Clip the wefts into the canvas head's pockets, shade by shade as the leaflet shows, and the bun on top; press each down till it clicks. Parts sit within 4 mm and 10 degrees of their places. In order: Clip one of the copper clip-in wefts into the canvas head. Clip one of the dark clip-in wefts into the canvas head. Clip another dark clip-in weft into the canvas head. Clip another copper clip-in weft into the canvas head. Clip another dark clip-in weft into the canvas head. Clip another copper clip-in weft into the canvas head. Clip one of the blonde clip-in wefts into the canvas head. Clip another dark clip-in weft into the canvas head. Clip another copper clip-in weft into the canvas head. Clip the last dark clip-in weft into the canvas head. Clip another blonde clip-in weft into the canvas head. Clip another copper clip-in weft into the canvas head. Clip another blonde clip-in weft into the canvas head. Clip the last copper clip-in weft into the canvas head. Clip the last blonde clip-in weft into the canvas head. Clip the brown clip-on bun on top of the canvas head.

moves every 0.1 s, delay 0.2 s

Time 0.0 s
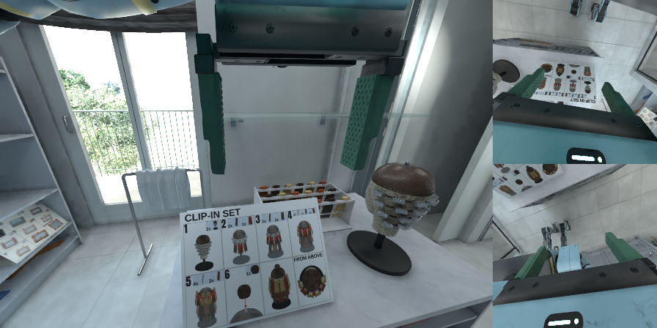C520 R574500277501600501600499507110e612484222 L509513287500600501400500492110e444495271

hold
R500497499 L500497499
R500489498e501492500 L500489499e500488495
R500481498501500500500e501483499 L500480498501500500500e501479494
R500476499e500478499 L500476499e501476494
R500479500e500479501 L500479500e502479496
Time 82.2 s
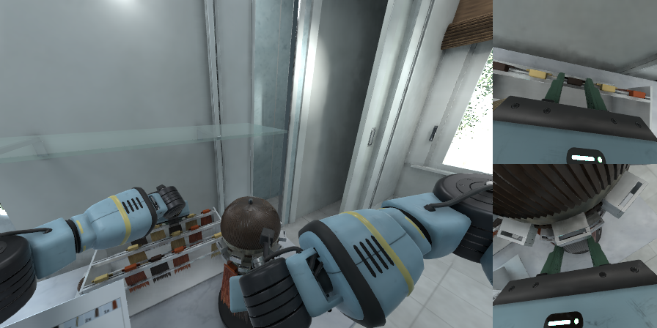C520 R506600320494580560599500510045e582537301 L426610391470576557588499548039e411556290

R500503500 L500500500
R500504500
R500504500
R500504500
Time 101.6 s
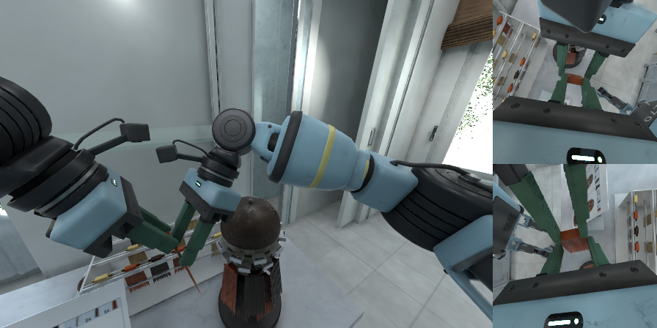C520 R474557305457583465437501578046e567533302 L471549303543583535564500423027e377525260

hold
L500500501500500500515
L500500501500500500512
L500500500
hold
R502502502 L498498499
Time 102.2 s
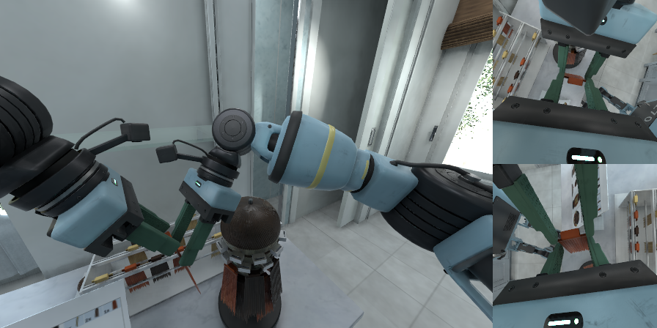C520 R474557305457583464437501578045e567533302 L471548303543583535564499423039e377525260

R505504504 L496493497
R514508507e513503500 L492489498500497500500
R524512508499501500500e525506499 L487487501500494500500
R535515505499503501500 L482490506500491500500
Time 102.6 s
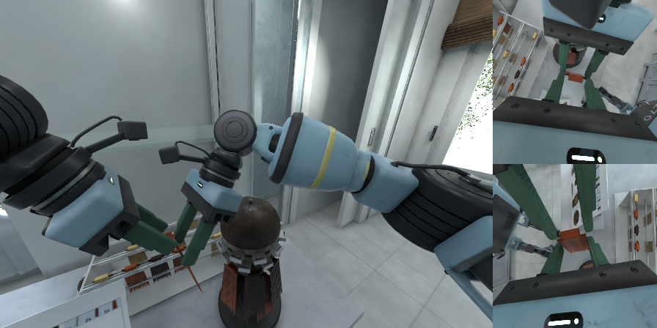C520 R475558305457583465437501578045e568534302 L470547303543583535564500423039e377525260

R543517500500504500500 L479496512501487500500e493498489
R548518495501506499500 L479505519501485500500e494501492
R549519491501509498500 L481514524502484499500e494505495
R549519493501510498500 L483525528503485498500
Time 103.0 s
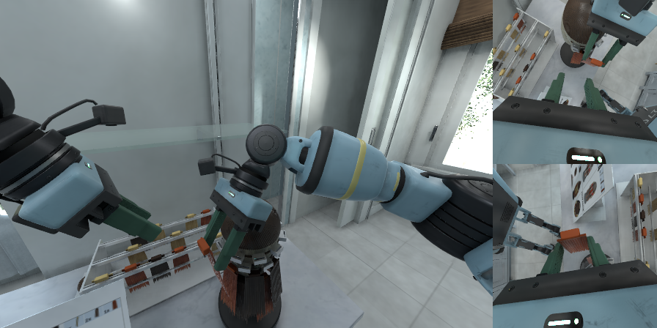C520 R489564307455583466441501580045e583538301 L462543305538583541574500432039e375524255

R549519498501511498500 L485533533504486497500
R548521506500511499500e545511475 L487539536505485497500
R545521515499510500500e539511475 L488540536506485498500
R541522524499509501500e530515479 L488538535506484498500
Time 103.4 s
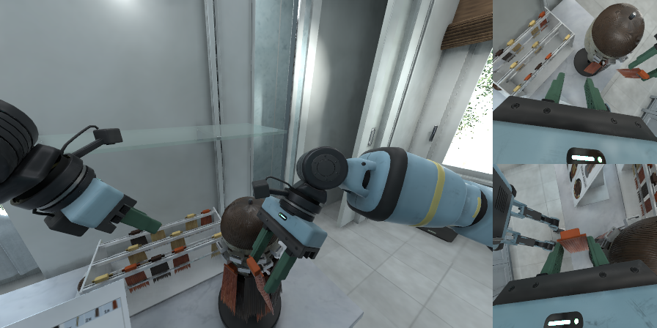C520 R510573305452584475454500589045e606543293 L455553318530580552587499450039e372528255

R536522531499508503500e522515483 L488535534505483498500
R531521537499507503500 L489531532504482499500
R526521541499507503500 L490525529503482500500
R520522542499507503500 L490521527500482500500
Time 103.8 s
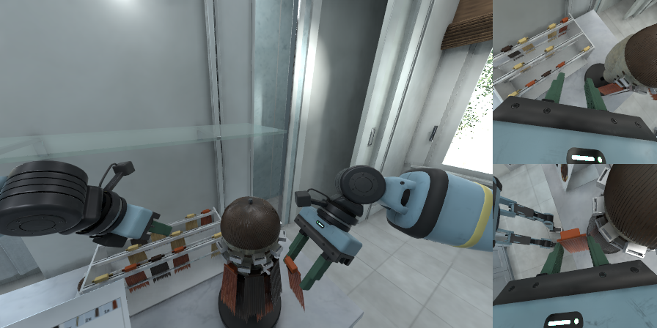C520 R530583316446582481468500595045e621550283 L449572335517575564597499476039e374537261

R513523542500507502500 L491518525498481500500
R503522538500507501500e488508510 L492517523497481501500
R494520532501507500500e485506512 L493515523495482500500
R487515524501506500500e485504512 L494515522494483499500
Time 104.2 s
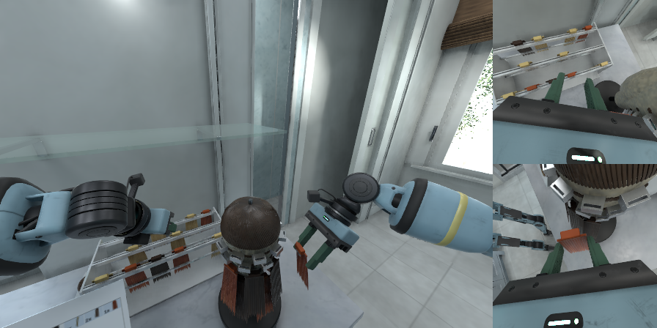C520 R537593334442580486477501597045e618556285 L444581346499575566600499503039e381539270

R483510516501505500500 L494516522493483499500
R485506508500503500500 L495519522493484499500
R489503504 L496521523494485498500e525504518
R493502501500501500500 L495524523495487498500e523508516
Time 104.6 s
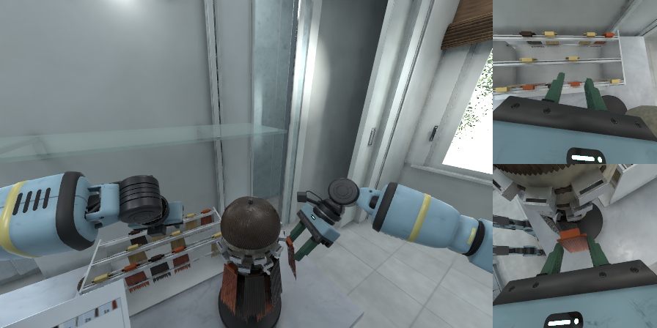C520 R532598343440580491485501599045e613557289 L442587356484581556596499529039e392540279

R497500500 L494525522496490498500
L494525518497494499500
L495520515499496499500
L497515510
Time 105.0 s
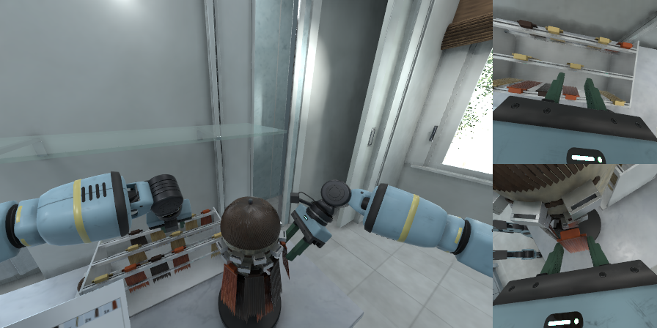C520 R530599344440580491486501599045e611557290 L439597365478586546590499544039e399544284

L497510505
L498505502
hold
hold
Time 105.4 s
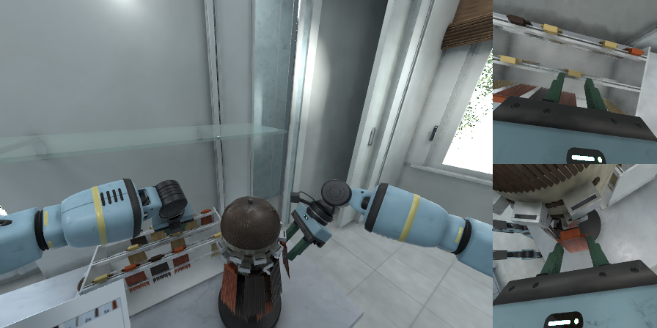C520 R530599344440580491486501599045e612557290 L438604370477586545588499548039e402548286

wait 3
R499500500 L500501501
R497500500 L500503502
R495501499 L499504502
R494501499 L498504503
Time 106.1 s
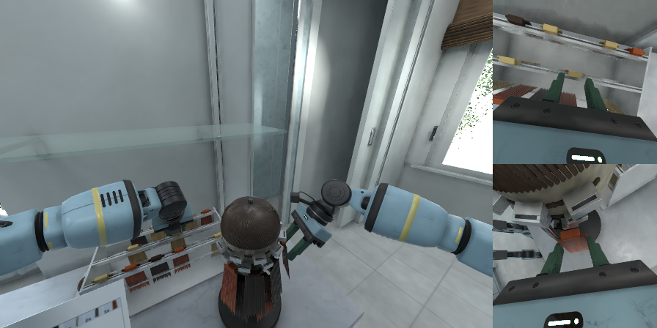C520 R529599344440580491486501599045e611557290 L437604370477586545588499548039e402548286

R494500499 L498504503
R495499499 L499505502
R495499499 L499505502
R495500500 L499505502
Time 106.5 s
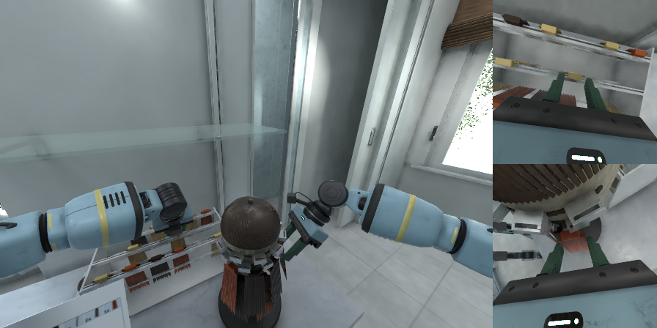C520 R527599344440580491486501599045e610557291 L437606371477586545588499548039e403550287

R496500500 L499505502
R497500500 L499505503
R498501500 L499504503
R499502500 L499504502
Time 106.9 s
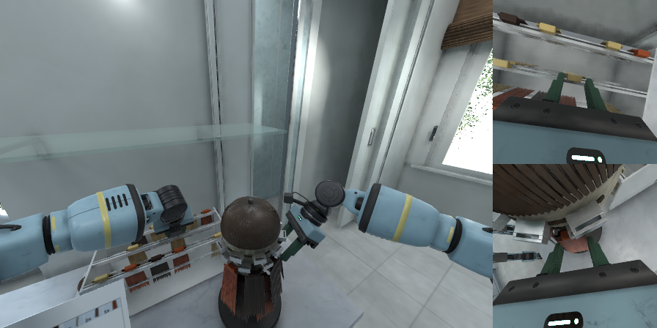C520 R525599343440580491486501599045e609557292 L436608372477586545588499548039e403551287

R500502500 L499503501
R500502500 L499502501
R500502500 L499500500500500500476
R500503500 L500500500
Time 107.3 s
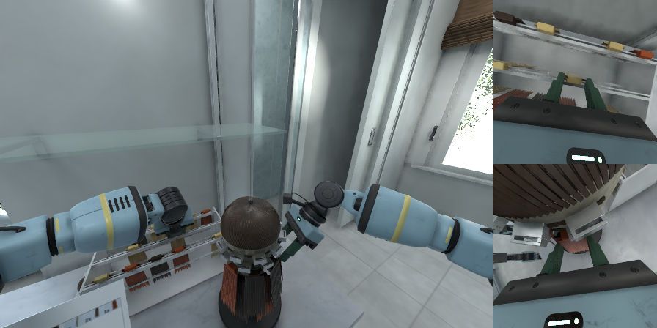C520 R525600343440580491486501599045e609558292 L436610373477586545588499548039e404552287

R500503500
R500504500
R500505500
R500505500
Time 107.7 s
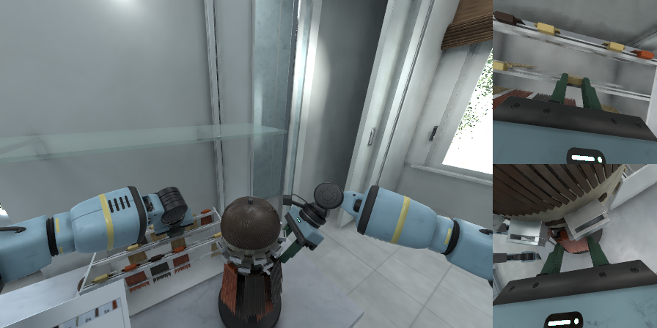C520 R525601343440580491486501599045e609559292 L436610373477586545588499548027e404552287

R500500500
hold
hold
hold
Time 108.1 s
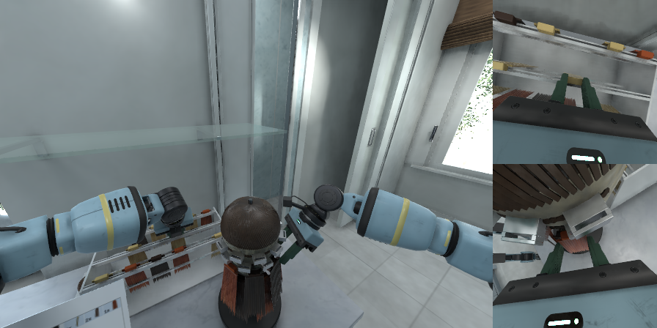C520 R525602343440580491486500599045e609559292 L436610373477586545588499548027e404552287

hold
hold
R500499501500500500514
R500499501500500500506
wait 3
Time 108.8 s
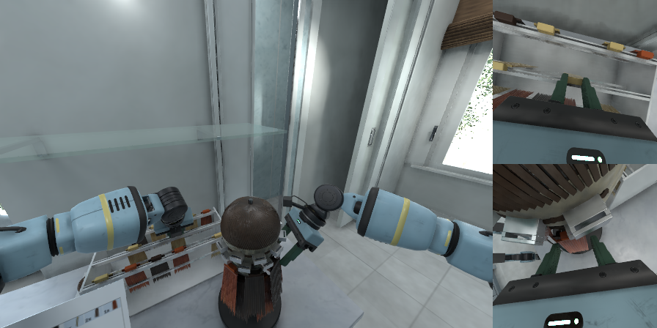C520 R525602344440580492486500599059e609559292 L436610373477586545588499548027e404552287

L500495500
L500489500
L499479501502501501500
L498470501504502502500
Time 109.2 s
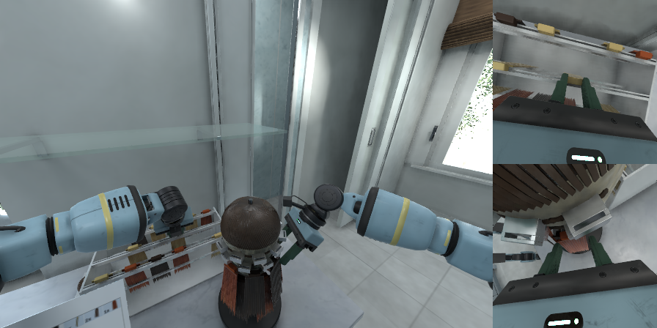C520 R525602343440580491486500599051e609559292 L436609373477586545588499548027e404552287

R504499500 L498462498508504504500
R510498500 L498458494511507505500
R516492500500499500500 L500459487511509505500
R519486499500498499500 L503462480511510504500e475481482
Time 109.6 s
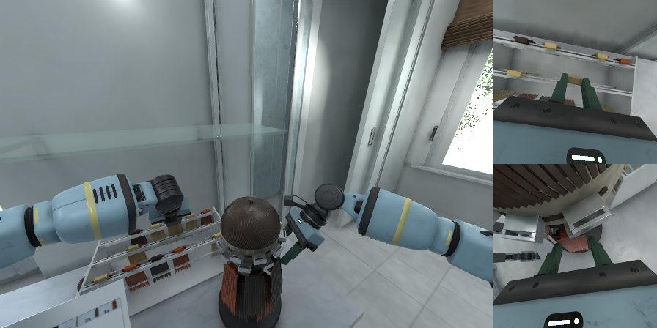C520 R526601343440580491486500599051e609559291 L435595372476581554590499543027e401546285

R519476496500497499500 L508466471509513503500e473482477
R515466491500495499503 L512469463506515502500
R507458486500494499500 L515471459502516501500
R499455482500493498500e501478499 L517475457498517500500
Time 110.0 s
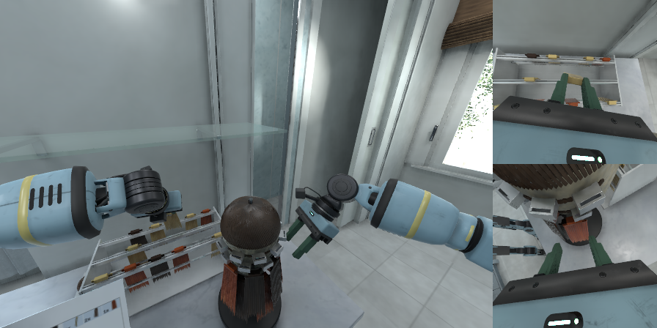C520 R534593342441580489483500598051e613556289 L438579362482570569596499526027e389538277

R492452480500493498500e497476501 L518475458496518500500
R487454478500493498500e494476502 L517475460495518499500
R481457477500493498500 L516474463494518500500
R477461476500493498500 L515476464494519500500
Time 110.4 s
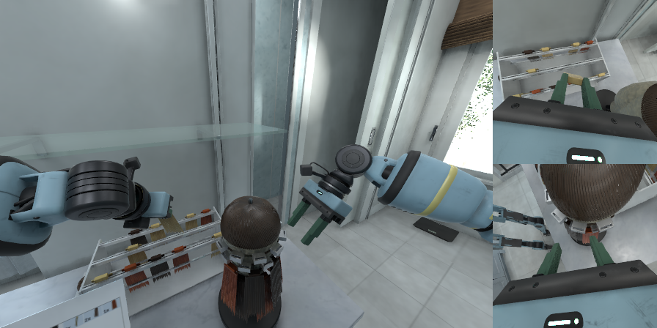C520 R533573334445582484473500596054e614548288 L445567344500571570600499501027e380534267

R471465476500493499500 L514476466495519500500
R465468477500492500500 L512475468496519501500
R459473481500490500500e469482513 L512475469497519501500e494490486
R456476485500490500500e462481514 L512477470497519501500
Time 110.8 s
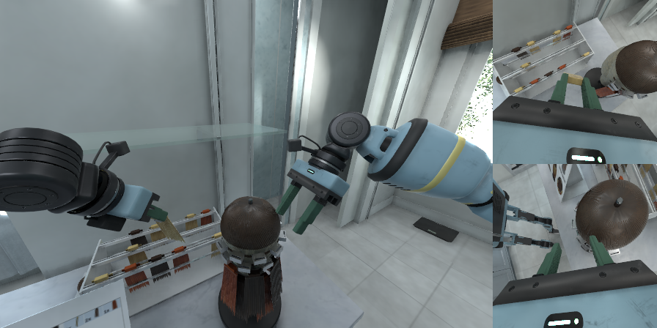C520 R522557324449583479463501593054e608539291 L451556328517576563597499474027e375530260

R454479487500490500500e458483513 L513480471497518501500
R453481488500489501500e455487512 L515483473497518501500
R455486488500490501500e455490510 L516488475497518501500
R456491488500491501500e457491507 L518492477497517501500
